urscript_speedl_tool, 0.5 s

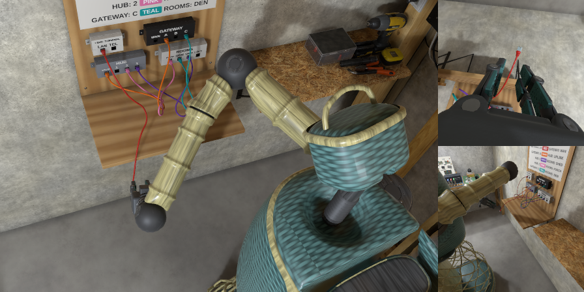R -91 1351 729, -20 66 72, -98 -8 -19, 32. Base. Camera 2260, 10 82 56, 99 -12 0

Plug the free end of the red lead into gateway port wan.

speedl(in_tool([-0.002, 0.016, 0.101, -0.11, 0.41, -0.02]), a=5)
rq_move(183)
set_base([0.000, 0.000, 0.000])
